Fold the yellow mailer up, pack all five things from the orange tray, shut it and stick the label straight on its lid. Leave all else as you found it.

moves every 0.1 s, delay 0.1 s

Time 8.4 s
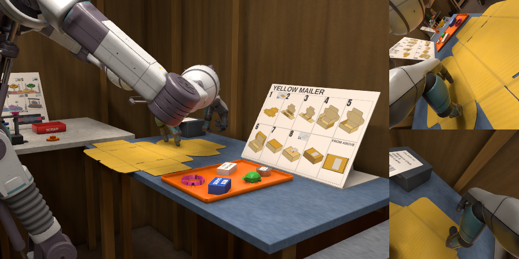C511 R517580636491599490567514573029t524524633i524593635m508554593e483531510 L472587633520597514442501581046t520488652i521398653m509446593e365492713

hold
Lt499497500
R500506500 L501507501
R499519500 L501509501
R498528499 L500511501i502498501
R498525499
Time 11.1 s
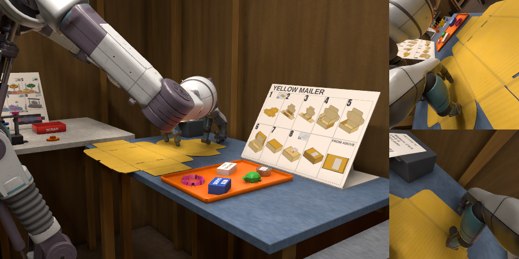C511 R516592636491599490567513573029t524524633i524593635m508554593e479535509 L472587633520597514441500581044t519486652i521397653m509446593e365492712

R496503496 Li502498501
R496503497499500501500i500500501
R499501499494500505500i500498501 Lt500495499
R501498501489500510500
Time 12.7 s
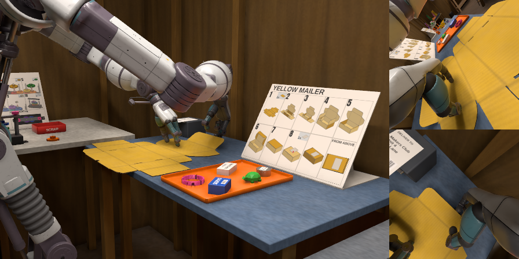C511 R513580633460581457555559559029t524524633i525591633m508554593e487524532 L472587632521597512442502582042t519484651i522397653m509446593e364492713

Ri501494501 Li499497500
Ri500496502 Lt499503500
Ri500498503
Ri500500503 Li500497500
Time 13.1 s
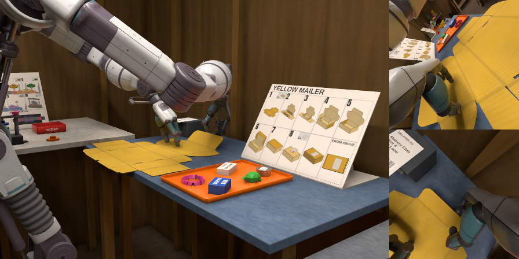C511 R513580633460581457556559559026t524524633i526586632m508554593e487524532 L472587632521597513442502582042t518484652i521397653m509446593e364492712

R494502498499499502500i500501503 Lt500504500i500496500
R490497496498499502500i499502503
R487493493498499502500i500501503
R484493491i500500502
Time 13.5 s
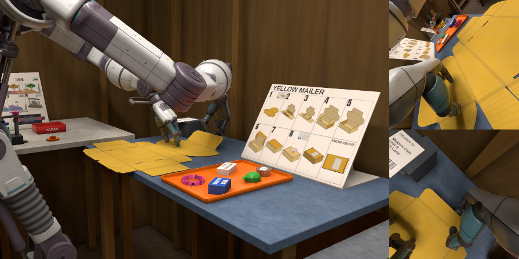C511 R512579633459580456555560558028t524524633i525590634m508554593e488524532 L472587632521597513442501582042t518484651i521397653m509446593e365492712

R482496489i500500502 Li500496501
R482499488500499501500 Lt499505500
R483499487501499499500i500499501
R482502485503499498500i500499500
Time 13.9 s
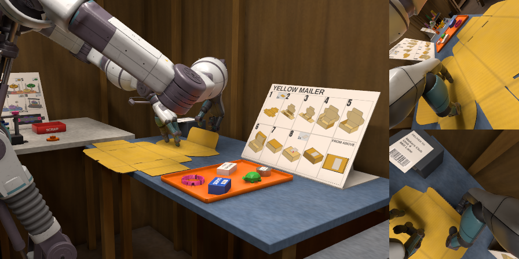C511 R505575628459580456555560559029t524524633i524593637m508554593e487525526 L472587632521597513442502582042t518484651i521397653m509446593e364492713

R483508482505500496500
R486513478507500493500i500498499 Lt499506501
R489516476509500492500
R491519475510500492500i500498499
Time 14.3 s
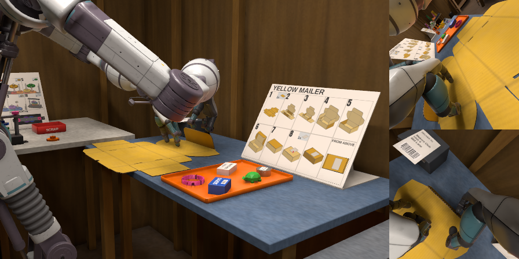C511 R499577622466587463559550563029t524524633i524593636m508554593e484529513 L472587632521597512442502582042t518484651i521397653m509446593e364492713

R493521478509500492500
R494521483508499493500i500499499 Lt499507500
R496520489506499495500
R497518494504500497500
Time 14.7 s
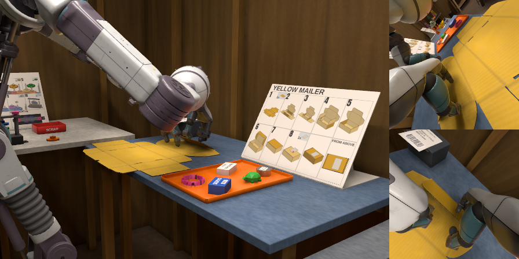C511 R496584613478594476564533570029t524524633i525592635m508554593e479532494 L472587632521597513442502582042t518484652i521397653m509446593e365492712

R498505495502500498500 Lt499507500
R498484494501500499500i500501501e504492491 Lt499508500
R496469489e508486487
R493465480i500501501
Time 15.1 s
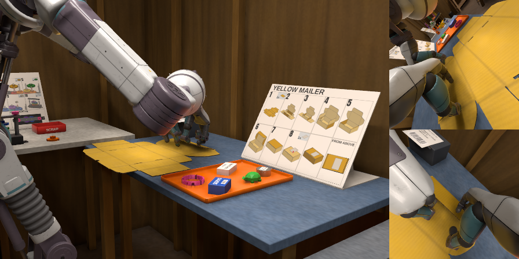C511 R495582610482596480565527571029t524524633i525592635m508554593e478530487 L472587632521597513442502582042t518484652i521397653m509446593e365492712

R492474478501496501500 Li500495501
R496486482503489501500
R499495487504484501500
R501497488505483500500 Lt499508500
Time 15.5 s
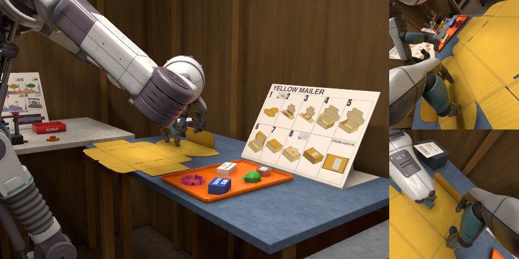C511 R492573602485597481557524578029t524524633i525593635m508554593e479523476 L472587632521597512442502582042t518484652i521398654m509446593e364492712

R500497488506483500500 Li501494500
R499497487506482501500
R500497487506482501500
R501497487506483501500 Lt498509500i500494500
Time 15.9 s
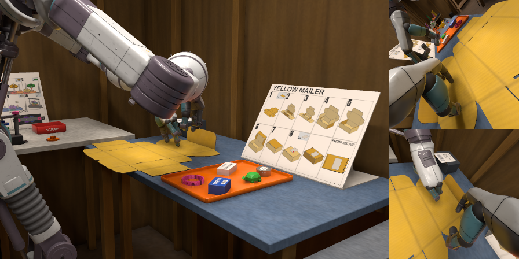C511 R491571596489598486535517592029t524524633i525593635m508554593e479516465 L472587632521597512442502582042t518484652i522397653m509446593e364492712

R500498486506483501500
R499499486506482500500 Li500493500
R499501485506482500500
R499502485506483501500
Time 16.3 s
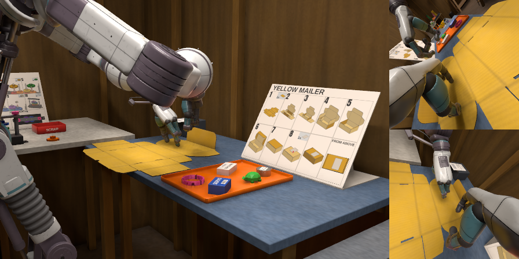C511 R491569591493599492513509599029t524524633i525593635m508554593e478510458 L472587632521597512442502582042t518485652i521398653m509446593e364492712

R500503485506483501500 Li500493500
R500504485505483501500 Lt499508499
R499506485505483501500
R499506485506482500500 Li500493500
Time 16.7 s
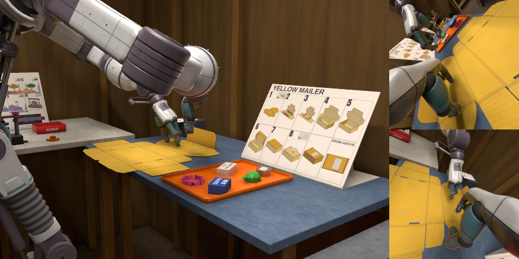C511 R490570584494600499484500599029t524524633i525593635m508554593e477502449 L472587632521597512442502582043t517485651i521397653m509446593e364492712

R500506484506482500500 Lt499506500
R499506484505483500500 Lt499505500i500493500
R499509486505483501500 Lt500504500
R499512489505483501500 Lt500503500
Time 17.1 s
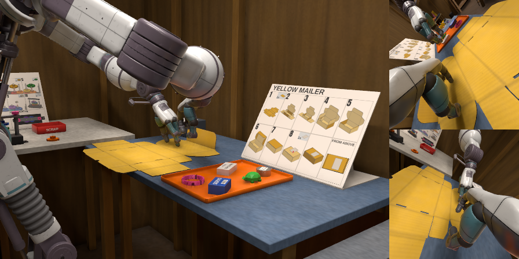C511 R489572578494600506461492592029t524524633i525593635m508554593e476500446 L472587632521597512442502582043t517485650i521397653m509446593e364492713

R499515494504486500500 Lt501503500
R500517498502491500500 Lt501503500
R500517499501496500500 Lt501503500
R501517500e500505504 Lt502502500
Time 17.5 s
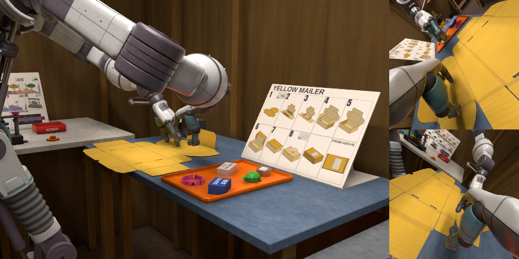C511 R488578575492599512443486581029t524524633i525593635m508554593e474504447 L472588633521597512443503582043t517484650i521396653m509446593e364492713

R501514500
hold
Lt503501500i500495501
hold
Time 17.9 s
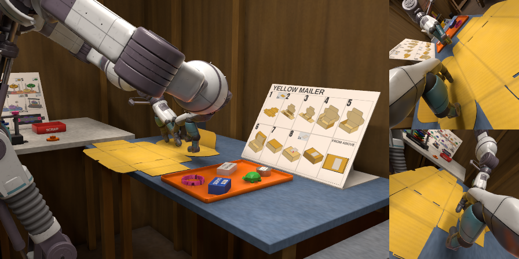C511 R488582575493599512443486581029t524524633i525593635m508554593e474505448 L472588633521597512443503582043t518484650i521396653m509446593e364492713

Lt504500500
hold
Lt504500501
hold
Li500496501
Lt503501501
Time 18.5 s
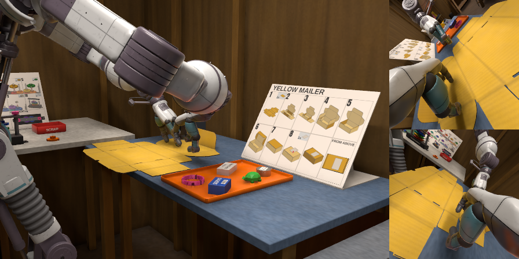C511 R488582575493599512443486581029t524524633i525593635m508554593e474505448 L472587633521597512443503582042t519484650i521396653m509446593e364492713

Lt502501501
Lt501501501
R501503500
R501513500 Lt502501501
R500523499
R500523499 Lt501502501
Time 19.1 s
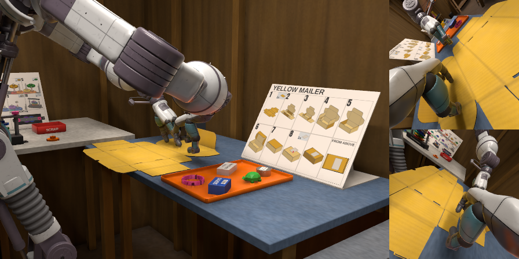C511 R488584574493599512443486581029t524524633i525593635m508554593e474506448 L472587633521597512443502582042t519483651i521396654m509446593e364492713

R500517500 Li499496500
R501512500 Lt500502500
R501508500 Lt499503500
hold
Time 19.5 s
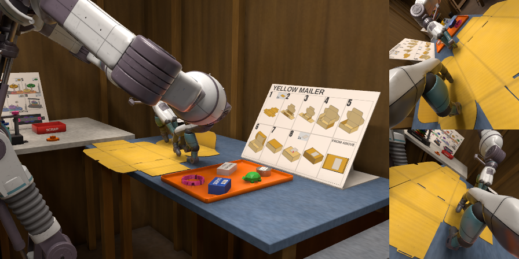C511 R487592574492599512443486581029t524524633i525593635m508554593e472509449 L472587632521597513443502582042t519483651i521397653m509446593e364492713

Lt500503500
Li501496499
Rt501499501 Lt500504500
R501503500 Lt500504501
R501504500
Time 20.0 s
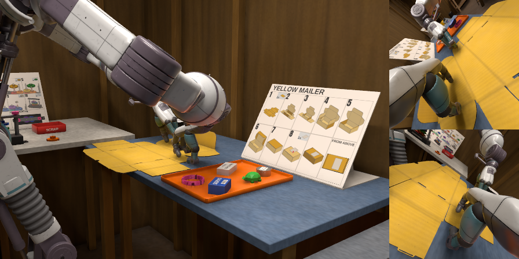C511 R487592574493599512443486581029t524524633i525593635m508554593e472509449 L472587632521597513442501582042t519484651i521396652m509446593e365492712

R501505500 Li500497501
R501505501500500501500 Lt499505501
R501505501
Rt501498501 Li501497501
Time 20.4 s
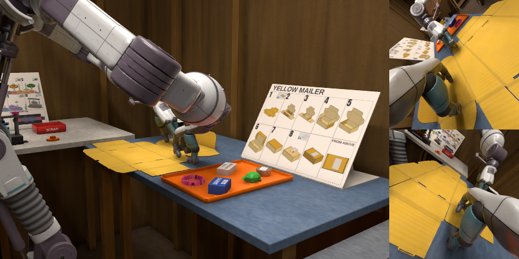C511 R487592574493599511443487581029t524525633i525593635m508554593e472509449 L472587632520597513442501582042t518484652i521396653m509446593e365492712

Lt500506500
R500505501 Li501497501
R498504503t501498502 Lt499506500
R496503506t501498502 Lt499506500
R496504508 Lt499506500
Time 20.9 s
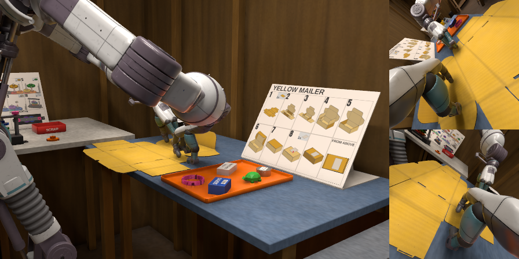C511 R487592575493599511443487581030t524523633i525593635m508554593e472510450 L472587632521597513442502582042t519484652i521397653m509446593e365492712

R496504507502500502500t501499502
R498501504506500505500 Lt499506500
R500498501511500508500
R501496500515500511500
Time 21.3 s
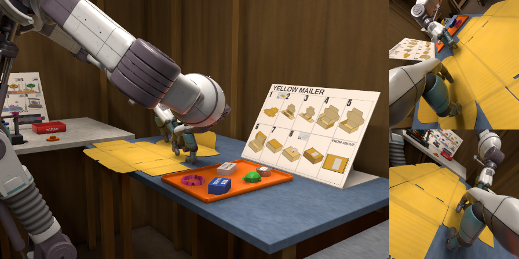C511 R486591576488598518444478580032t525522635i525593635m508554593e471511449 L472587632521597513442502582042t519485651i521397653m509446593e364492712

R501495499516500512500t500501500
R500493500516500512500t500502499e487512497
R500492501516500511500t500503498e488513499
R499491503515500511500
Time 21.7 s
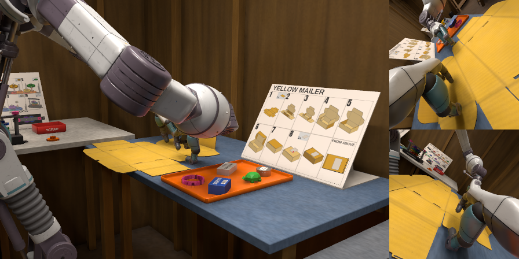C511 R486587576474589537449455573032t525521635i525593635m508554593e467514447 L472587632521597513442502582043t519485651i521398653m509446593e364492712

R497490505513500510500t500504498
R495488508508500507500t500504498 Li501495500
R492488511503500503500t500504498
R490488515
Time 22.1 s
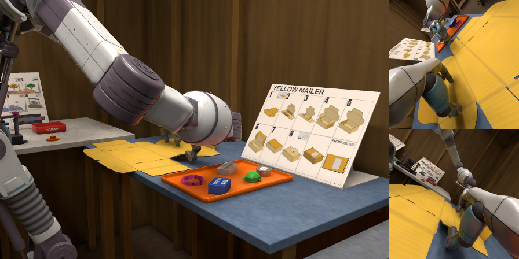C511 R485580577466580549454440566028t524525632i525593635m508554593e463518447 L472587632521597513442502582043t519485651i522398653m509446593e364492712

R488488518500500500500 L500511504i500494501
R485489522499500500500t500499502
R484492525499500500500e506502507
R482498527496500498500t500497504
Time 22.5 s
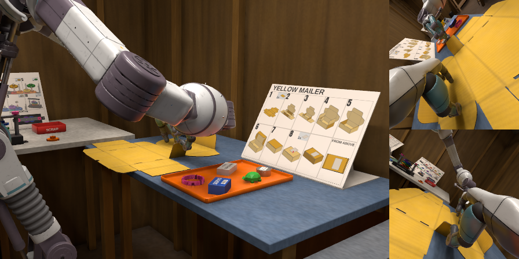C511 R480573585467581548453442567024t524529629i525593635m508554593e465517448 L472587632521597513442502582042t518484651i521397653m509446593e364492713

R482504527493500496500t500495504
R483507527492500495500t500495504
R485510525492500494500
R487515522492500494500 Li501494500
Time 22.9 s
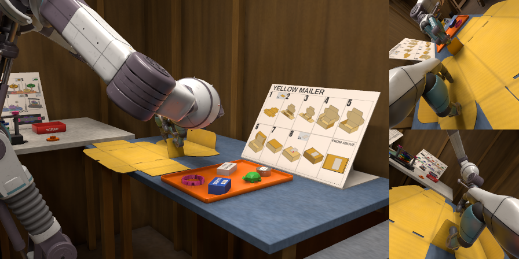C511 R473576594473588539450453572030t524523634i525593635m508554593e469517452 L472587632521597512442502582042t519484651i521397653m509446593e364492713

R489519519491500494500t500499500
R492522515492500494500
R493522512494500495500t500500499 L501509503
R496518507496500497500e503503509 L500499503
